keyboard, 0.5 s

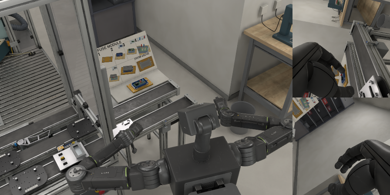R 345 1230 1275, 14 77 62, -22 -58 78, 26, tips 13 20 104, 20 58 105, 5 59 105, -8 33 55, -18 33 50. L -128 1246 1112, -23 78 58, -75 24 -62, 16, tips 12 -20 104, 13 -59 106, 6 -36 62, -9 -34 55, -18 -33 50. Base. Camera 1420, -4 67 74, 100 6 0

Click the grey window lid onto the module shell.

B -84 115 -4.5
